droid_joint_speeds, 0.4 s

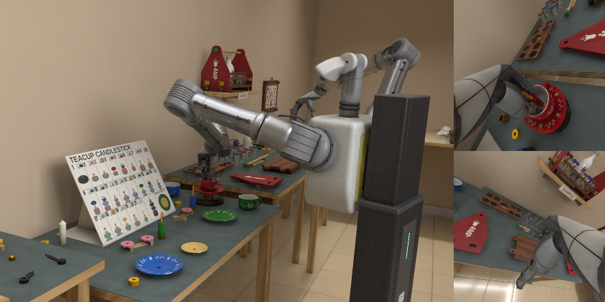R joints 7 145 -31 107 -22 29 156, 503 -487 331, 0 0 -100, 100 0 0, 104, tips 9 -10 133, 25 112 135, 7 113 135, -11 113 131. L joints 101 42 -110 112 48 -43 89, 651 -13 108, 1 0 -100, -89 45 -1, 14, tips 16 -36 133, 26 -70 135, 6 -63 134, -11 -46 60. Torso joints 558. Base. Camera -585 1363 570, 63 -76 -19, -76 -65 5

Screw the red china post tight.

[-0.01, 0.00, 0.00, 0.00, 0.00, 0.00, 0.00, 0.00, 0.000, 0.000, 0.000, 0.000, 0.000, 0.000, 0.000, 0.000, 0.000, 0.000, 0.000, 0.000, -0.01, 0.01, 0.00, 0.00, 0.02, 0.02, -0.01, 0.87, -0.002, 0.067, 0.027, 0.008, -0.048, 0.015, 0.000, -0.025, 0.011, 0.000, 0.000, 0.000, 0.000, 0.000, 0.000, 0.000]
